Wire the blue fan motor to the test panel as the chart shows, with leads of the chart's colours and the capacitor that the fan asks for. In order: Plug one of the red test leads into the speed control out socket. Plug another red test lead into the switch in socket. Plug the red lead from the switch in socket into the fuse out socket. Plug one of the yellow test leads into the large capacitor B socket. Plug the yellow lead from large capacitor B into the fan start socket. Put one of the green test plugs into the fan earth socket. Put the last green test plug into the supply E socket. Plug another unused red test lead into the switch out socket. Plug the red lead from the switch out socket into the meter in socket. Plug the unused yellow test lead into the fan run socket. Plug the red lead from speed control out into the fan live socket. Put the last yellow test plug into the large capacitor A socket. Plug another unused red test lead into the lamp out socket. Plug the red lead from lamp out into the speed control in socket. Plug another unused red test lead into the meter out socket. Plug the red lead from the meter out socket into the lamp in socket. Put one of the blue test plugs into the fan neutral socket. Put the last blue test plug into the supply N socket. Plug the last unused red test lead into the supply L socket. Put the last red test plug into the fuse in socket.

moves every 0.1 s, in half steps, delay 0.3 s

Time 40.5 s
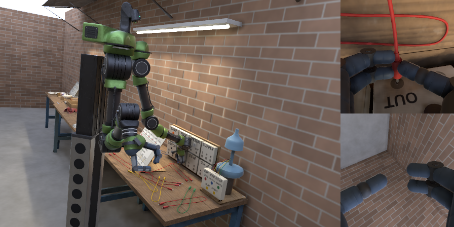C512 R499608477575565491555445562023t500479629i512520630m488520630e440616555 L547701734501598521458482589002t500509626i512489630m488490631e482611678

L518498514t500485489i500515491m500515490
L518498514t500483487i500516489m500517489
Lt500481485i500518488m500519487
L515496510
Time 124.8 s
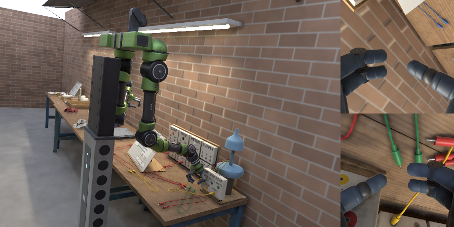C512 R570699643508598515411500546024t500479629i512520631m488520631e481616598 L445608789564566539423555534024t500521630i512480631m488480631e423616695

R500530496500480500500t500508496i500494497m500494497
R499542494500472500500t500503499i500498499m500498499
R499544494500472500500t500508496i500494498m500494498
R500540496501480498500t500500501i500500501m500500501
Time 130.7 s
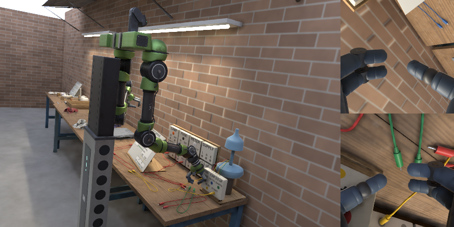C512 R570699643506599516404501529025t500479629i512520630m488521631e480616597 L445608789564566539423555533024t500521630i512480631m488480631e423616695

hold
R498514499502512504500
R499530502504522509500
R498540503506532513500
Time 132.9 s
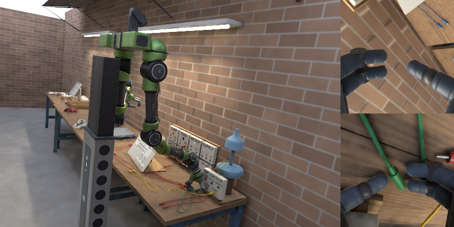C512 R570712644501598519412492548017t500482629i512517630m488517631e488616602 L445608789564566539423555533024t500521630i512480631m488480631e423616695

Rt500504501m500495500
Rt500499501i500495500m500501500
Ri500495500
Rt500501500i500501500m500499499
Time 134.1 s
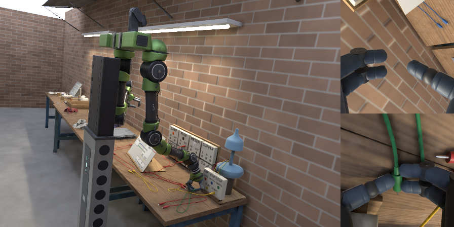C512 R570713644501598520412491547005t500489627i512511630m488511630e488616603 L445608789564566539423555533024t500521630i512480631m488480631e423616695

Rt500505498i500495498m500495498
hold
Rt500506497i500494497
Rm500494497
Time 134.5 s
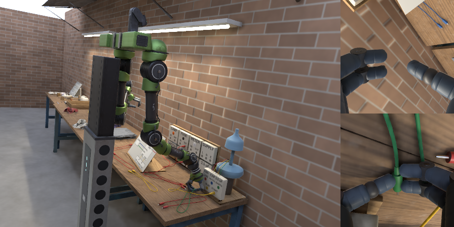C512 R570713644501598520412491547004t500489627i512511630m488511630e488616603 L445608789564566539423555533024t500521630i512480631m488480631e423616695

hold
Rt500506497i500493496m500493496
hold
Rt500507496i500492496m500492496
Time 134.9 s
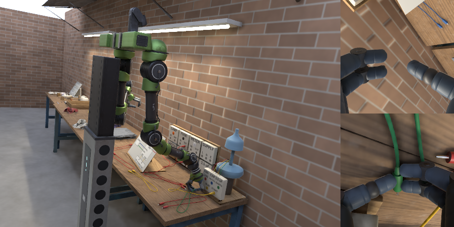C512 R570713644501598519412491547003t500490626i512511630m488511630e488616603 L445608789564566539423555533024t500521630i512480631m488480631e423616695

hold
hold
R498498499t500508496i500491495m500491495
R498494499
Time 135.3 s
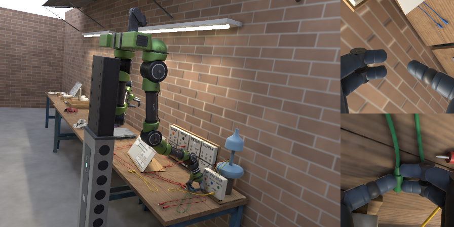C512 R570713644501598519412491547003t500491626i512511630m488511630e488616602 L445608789564566539423555533024t500521630i512480631m488480631e423616695

R498486499t500509495i500490495m500490495
R498476499
R497456501504500493500t500510494i500489494m500489494
R494436499507500485500
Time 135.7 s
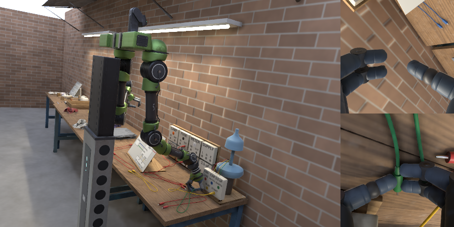C512 R570712644501598519412491547003t500491626i512511630m488511631e488616602 L445608789564566539423555533024t500521630i512480631m488480631e423616695

R490416482509502482500t500512493i500488493m500488493
R486404458508508479500
R488420420504520486500
R493446385497532493500t500513492i500486492m500487492
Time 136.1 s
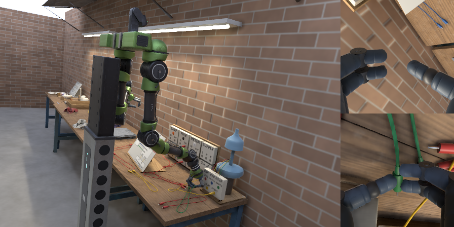C512 R569703643507597522412495547003t500491626i512511631m488511631e481616598 L445608789564566539423555533024t500521630i512480631m488480631e423616695

R517464370493542500500
R545468370489546503500t500514491i500486491m500486491
R573472378486548508500
R590480384485546512500t500515489i500485490m500485490
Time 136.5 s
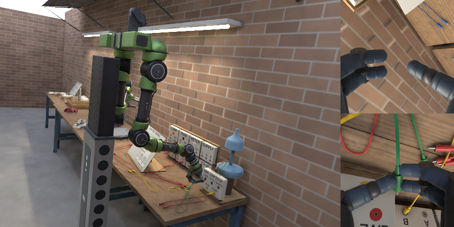C512 R569692628515597521420500560002t500491627i512511631m488511631e470615593 L445608789564566539423555534024t500521630i512480631m488480631e423616695

R591488413487538513500
R579496448491524511500
R555498480493512507500t500516489i500484490m500484490
hold
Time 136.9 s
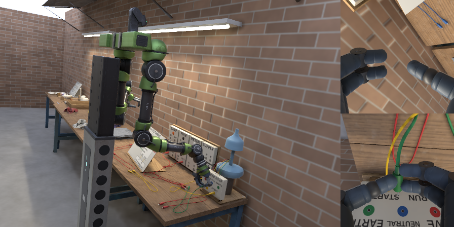C512 R582689609514598510438501578002t500491626i512511631m488511631e480616598 L445608789564566539423555533024t500521630i512480631m488480631e423616695

Rt500517488i500483489m500483489
hold
Rt500517487i500482488m500482488
hold
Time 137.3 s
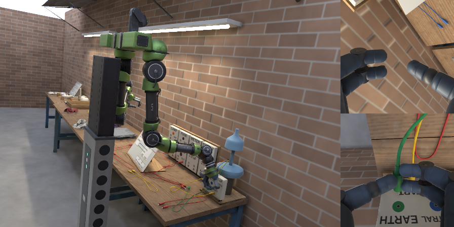C512 R588689607511599507442501581002t500491626i512511631m488511631e489616600 L446608789564566539423555534024t500521630i512480631m488480631e423616695

Rt500518486
hold
R503500502t500519485i500481487m500481487
R512500507499498502500
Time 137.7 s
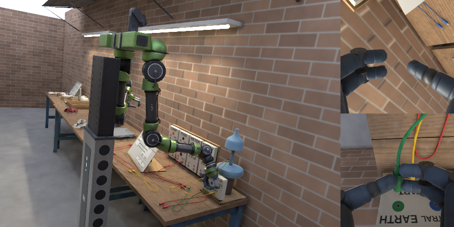C512 R588688607511599507442501581002t500491626i512511631m488511631e489616600 L445608789564566539423555533024t500521630i512480631m488480631e423616695

R521500511498496503500
R527500514498494503500
R525500513498494503500
R521500511
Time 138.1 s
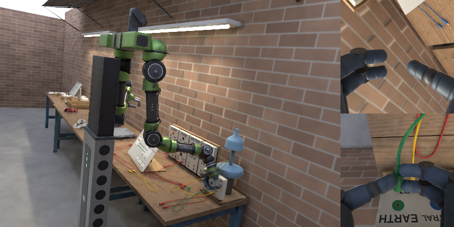C512 R590689607511599506441501581002t500492626i512511631m488511631e490615600 L445608789564566539423555534024t500521630i512480631m488480631e423616695

R516498508
R512498507
R510498506
R512498507
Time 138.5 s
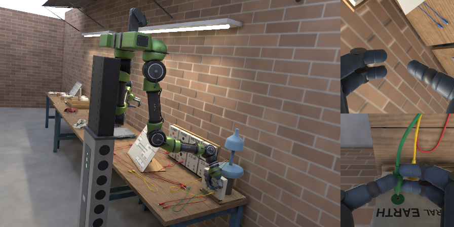C512 R594689610509599505439501579002t500492626i512511631m488511631e496615602 L446608789564566539423555534024t500521630i512480631m488480631e423616695

R514498508
R519498512
R524498515
R527498517
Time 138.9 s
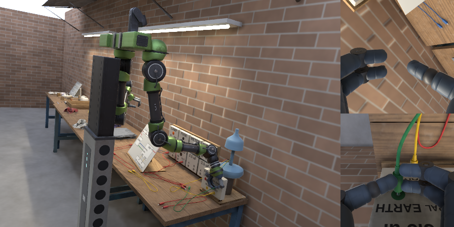C512 R596689611508600505439501579002t500492626i512511631m488511631e499614602 L445608789564566539423555534024t500521630i512480631m488480631e423616695

R526496519
hold
R520496513
hold
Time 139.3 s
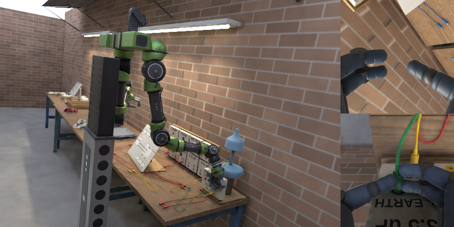C512 R598689612508600505439501579002t500492626i512511631m488511631e501614603 L445608789564566539423555534024t500521630i512480631m488480631e423616695

hold
R509498505t500518486
R500498500t500513491i500486491m500486491
R498500499t500500498i500498496m500498496
Rt500489503i500508499m500508499
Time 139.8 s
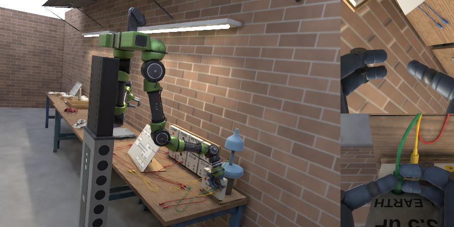C512 R598689612508600505439501579002t500492626i512511631m488511631e502613603 L445608789564566539424555534024t500521630i512480631m488480631e423616695

Rt500487504i500510500m500510500
R498498499t500486505i500510501m500510502
R493494493t500494502i500505501m500504501
R484490488t500499500i500501500
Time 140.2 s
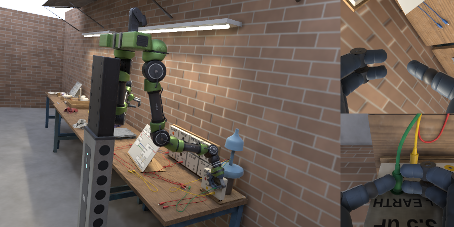C512 R598689613509599506439501579015t500484628i512516630m488516630e501614603 L445608789564566539423555533024t500521630i512480631m488480631e423616695

R479484485
R476480485
R483482489
R490490494
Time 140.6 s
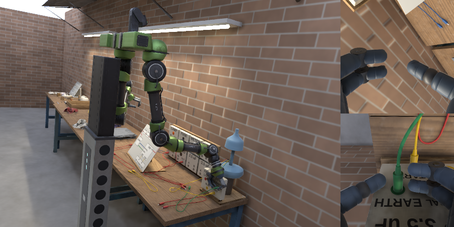C512 R597688611509599505439501579025t500478630i512521631m488520631e499614602 L445608789564566539423555534024t500521630i512480631m488480631e423616695

hold
hold
hold
hold
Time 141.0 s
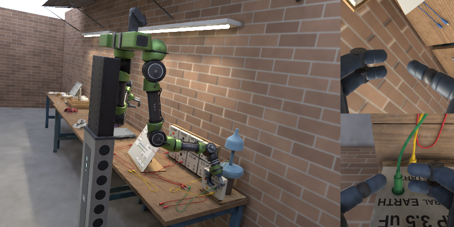C512 R594686610509599505439501579025t500478630i512521631m488520631e496615602 L445608789564566539423555533024t500521630i512480631m488480631e423616695

hold
hold
hold
R491484495501502494500
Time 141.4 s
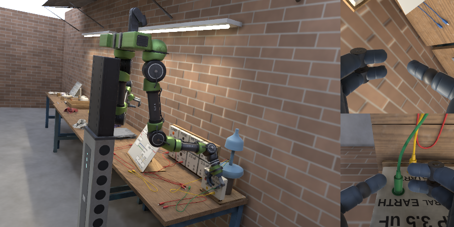C512 R594686610509599505439501579025t500478630i512521631m488520631e496615602 L445608789564566539423555534024t500521630i512480631m488480631e423616695

R481468493502502489500
R458450503504500482500
R438444520506496478500
R423456556510490480500
R417478585509484485500
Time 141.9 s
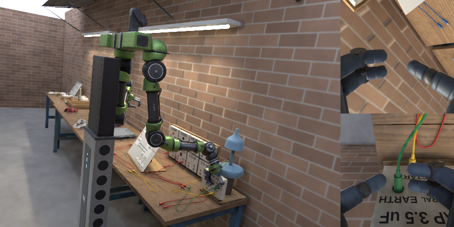C512 R592682610513599506440503580025t500478630i512521631m488520631e491615600 L446608789564566539423555534024t500521630i512480631m488480631e423616695

R413504603510480492500
R412524608508480495500
R422544611506480501500
R437558614504480505500
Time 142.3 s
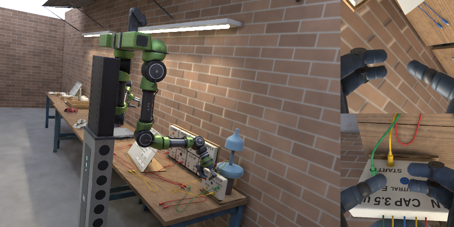C512 R579677621523597512434506575025t500478630i512521631m488520631e476616596 L445608789564566539423555533024t500521630i512480631m488480631e423616695

R448574611501480510500
R457582603498482511500
R464582574494486513500
R473572544493492512500
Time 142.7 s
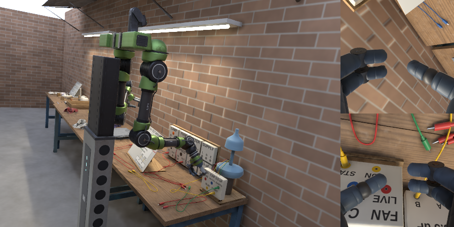C512 R568685640520597516426504568025t500478630i512521631m488520631e475616594 L445608789564566539423555533024t500521630i512480631m488480631e423616695

R482546517494496510500
hold
hold
hold
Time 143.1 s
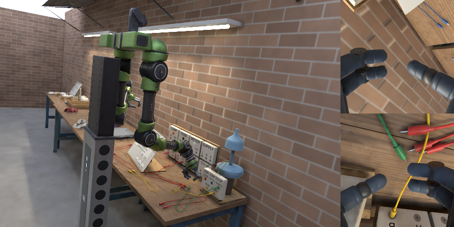C512 R563698650512598513422501563025t500478630i512521631m488520631e481616599 L446608789564566539423555533024t500521630i512480631m488480631e423616695

hold
hold
R501510498503490502500t500502499i500499499m500499499
R502520497504480505500t500506497i500496498m500496498
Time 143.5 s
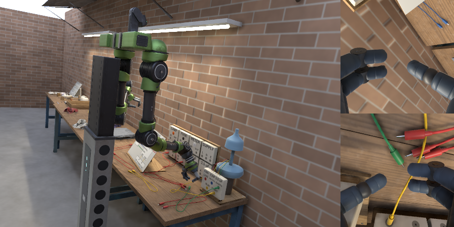C512 R562699650511599513422500563025t500478630i512521631m488520631e482616599 L445608789564566539423555534024t500521630i512480631m488480631e423616695

R501526494505472508500t500502499i500499500m500498500
R503528492506470509500t500505498i500496499m500496499
R504528493506470509500t500500501i500500501m500500501
R504528493507470507500t500498502m500501501
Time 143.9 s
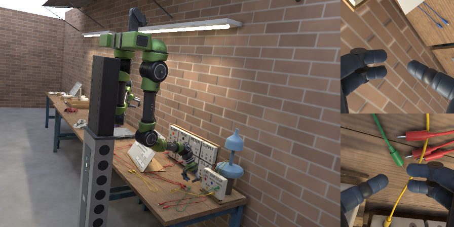C512 R563701650507599515417498556019t500482628i512518629m488518629e482616599 L445608789564566539423555533024t500521630i512480631m488480631e423616695

R503528495504478505500
R499528497
R499528497
R498526499
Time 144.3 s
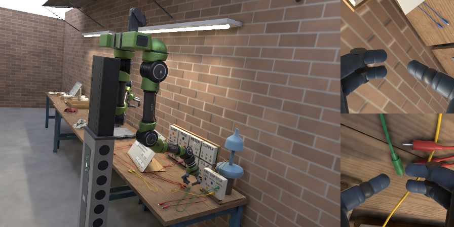C512 R563706649500598519409492541020t500481629i512518630m488518630e483616599 L445608789564566539423555533024t500521630i512480631m488480631e423616695

R498520499
R498516499
R505510496
R509504494
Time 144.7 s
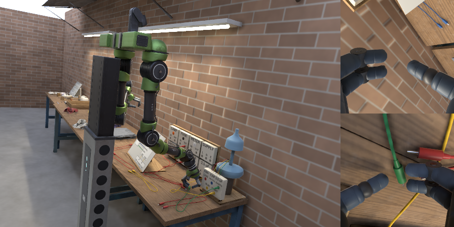C512 R563710649499598519409491539020t500481630i512518630m488518631e484616600 L445608789564566539423555533024t500521630i512480631m488480631e423616695

R513500494
R514500492
R514500492
R512500491
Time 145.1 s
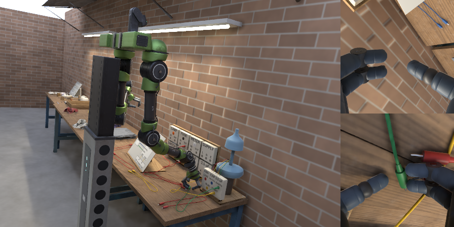C512 R564712649499598520409491539020t500481630i512518630m488518631e485616601 L445608789564566539423555533024t500521630i512480631m488480631e423616695

R506498494
R498498499
R494504501
R492508502
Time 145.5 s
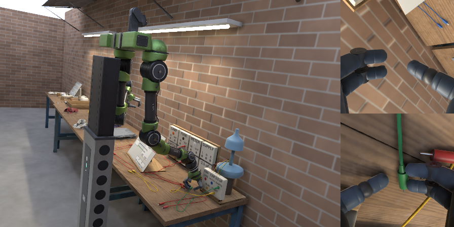C512 R567712648499598520409491540021t500481630i512518630m488518631e487616602 L445608789564566539423555533024t500521630i512480631m488480631e423616695

R493508500
hold
R496506500
hold
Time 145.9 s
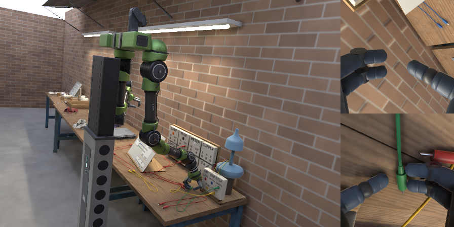C512 R566712648500598519409492540020t500481629i512518630m488518631e487616602 L445608789564566539423555534024t500521630i512480631m488480631e423616695

hold
R497498498
R494494499502502501500
R493492500501516503500
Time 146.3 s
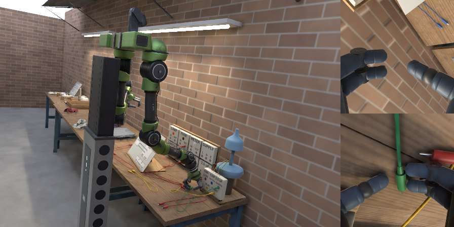C512 R566712648500598519409492540020t500481629i512518630m488518631e487616602 L445608789564566539423555534024t500521630i512480631m488480631e423616695

R491494504501530503500
R492502505499528502500
R494510501500518500500
hold
hold
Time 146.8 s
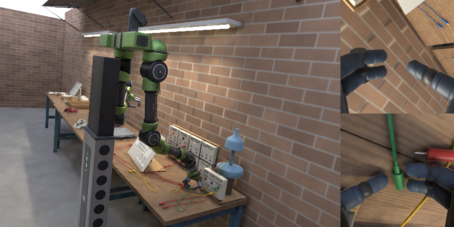C512 R565712649500598520413491548021t500480630i512518630m488518631e487616602 L445608789564566539423555533024t500521630i512480631m488480631e423616695

R497506498
hold
hold
Rt500503501i500496500m500496500
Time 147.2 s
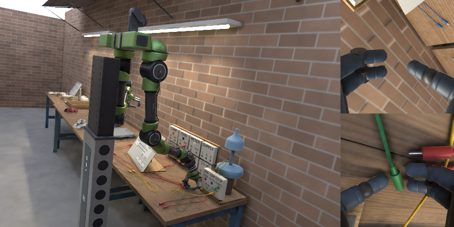C512 R565712649502598520415491553020t500481629i512518630m488519631e487616603 L445608789564566539423555533024t500521630i512480631m488480631e423616695

Rt500504501i500495500m500495500
Rt500504501m500495500
Rt500504501i500495500m500495500
Rt500504501i500495500m500495500
Rt500504501i500495500m500498500
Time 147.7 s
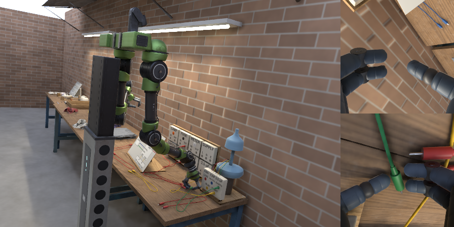C512 R565713649502598519415491553013t500485628i512515630m488515631e487616603 L445608789564566539423555533024t500521630i512480631m488480631e423616695

Rt500499501i500500499
Rt500507495i500494496m500493496
Rt500516488i500487492m500486491
Rt500521483i500483489m500482488
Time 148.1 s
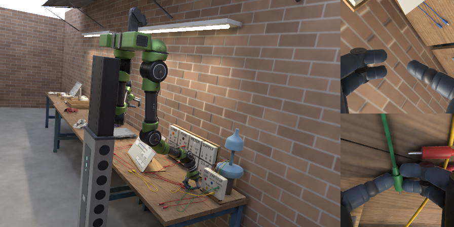C512 R565712649502598519415491553007t500488629i512511631m488512631e487616603 L445608789564566539423555534024t500521630i512480631m488480631e423616695

Rt500518486
Rt500517487i500482489m500482488
hold
hold
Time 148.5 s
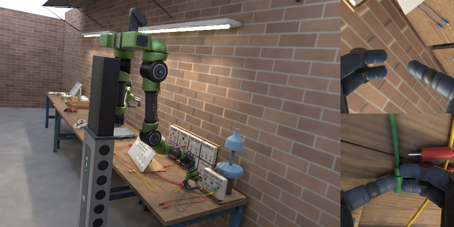C512 R565713649501598519415491553002t500492625i512511630m488511630e487616603 L445608789564566539423555533024t500521630i512480631m488480631e423616695

R498498499
R497494498
R497486498
R497474498t500516488i500483489m500483489
R498454496504500493500t500513492i500486492m500485492
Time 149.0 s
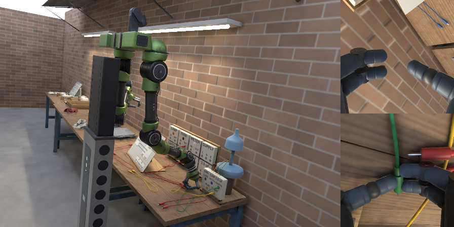C512 R564713649501598519415491553002t500492625i512510630m488511630e487616602 L445608789564566539423555533024t500521630i512480631m488480631e423616695

R496432495507502488500t500512493i500487493m500487492
R489408495506504483500
R481388500503506480500m500487492
R480372509498510480500t500514490i500485491m500485491
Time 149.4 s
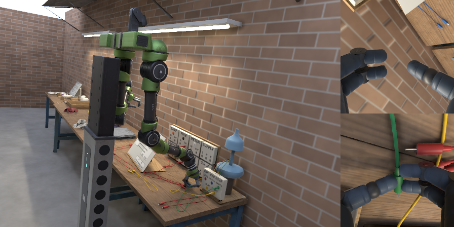C512 R564707649504598521415492553002t500491626i512510630m488511630e483616599 L445608789564566539423555533024t500521630i512480631m488480631e423616695

R488362519493516481500t500516488i500484489m500483489
R511360532489524484500t500518486i500482488m500482488
R533370542488530485500
R554398550486536492500
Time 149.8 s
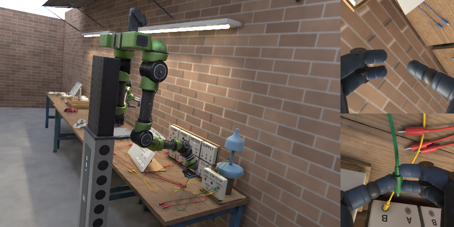C512 R562687650516597520418502557002t500491626i512510630m488511630e475616593 L445608789564566539423555533024t500521630i512480631m488480631e423616695

R567430551482538498500
R573462550478536505500
R570484546476532509500t500517488i500483489m500483489
R559498534480524509500t500514491i500486491m500485491
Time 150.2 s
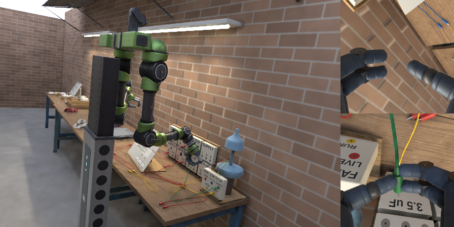C512 R569669657525596509430511571002t500491626i512510630m488511630e484616601 L445608789564566539423555533024t500521630i512480631m488480631e423616695

R544502525485516509500t500512492i500487492m500487492
R526502511
hold
hold
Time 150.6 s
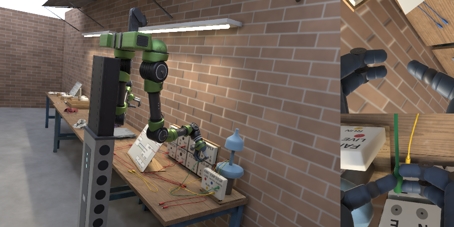C512 R580668663520598494441517579002t500491626i512510630m488511631e499612617 L446608789564566539423555533024t500521630i512480631m488480631e423616695

R499500497500500500500
hold
hold
R510500504
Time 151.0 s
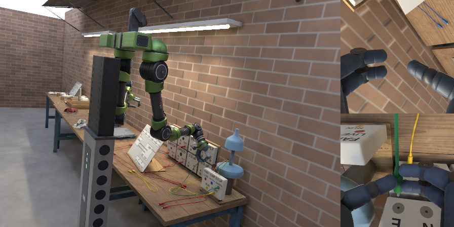C512 R581668664519598492442518579002t500491626i512510631m488511631e501611620 L445608789564566539423555534024t500521630i512480631m488480631e423616695

R518498509500502500500
R527498514
R528498515
R523500512
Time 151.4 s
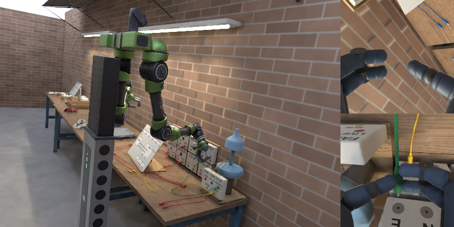C512 R582668664518598492442518579002t500491626i512510631m488511631e502611621 L445608789564566539423555533024t500521630i512480631m488480631e423616695

R517500511
R512498507
R510498506
R511498505
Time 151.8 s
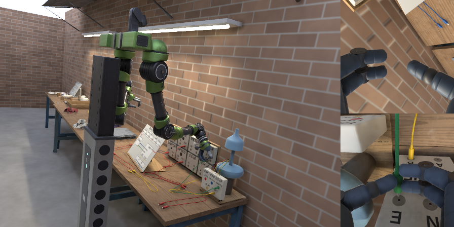C512 R587668667518598491443518580002t500491626i512510631m488511631e506609624 L445608789564566539423555533024t500521630i512480631m488480631e423616695

R513500506
R515500507
R519498512t500513491i500486491m500486491
R522498514t500515489i500484490m500484490
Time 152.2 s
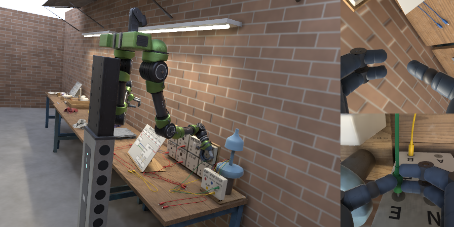C512 R589668668518598491443518580002t500491626i512510631m488511630e508608626 L445608789564566539423555533024t500521630i512480631m488480631e423616695

R523498512t500517487i500483488m500482488
Rt500518486i500482488
R520496510
hold
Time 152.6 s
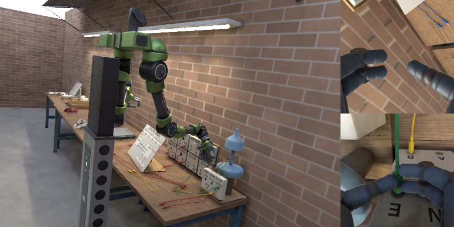C512 R590668669518598491443518580002t500491625i512510631m488511630e510606628 L445608789564566539423555534024t500521630i512480631m488480631e423616695

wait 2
R506498501t500515489i500484490m500484490
R501500498t500505496i500494495m500493495
R499500497t500492502i500505499m500505499
Rt500488504i500510500m500509500
